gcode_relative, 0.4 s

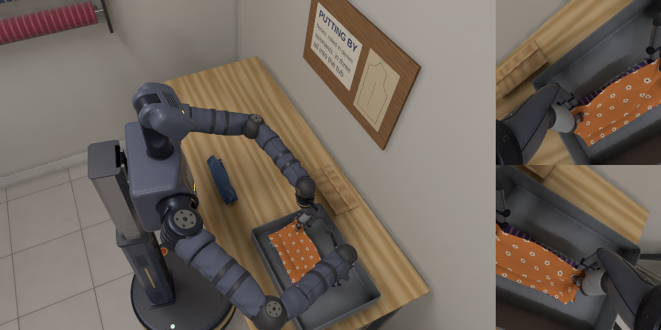R 507 -331 89, -57 5 -82, 82 10 -56, 0, tips 19 48 121, 23 59 127, 4 49 123, -13 48 122, -27 51 109. L 484 -141 90, -53 -19 -83, -83 -10 55, 0, tips 16 -45 121, 19 -59 125, 4 -53 123, -13 -52 122, -27 -54 110. Base. Camera 112 -787 1414, 16 59 -79, 97 -24 1

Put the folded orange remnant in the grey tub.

T1 G91 G1 X14.0 Y2.1 Z-17.3 A0.1 B0.7 C-0.4 S0.0
T2 G91 G1 X15.5 Y1.7 Z-17.9 A-0.1 B1.5 C-0.7 S0.0
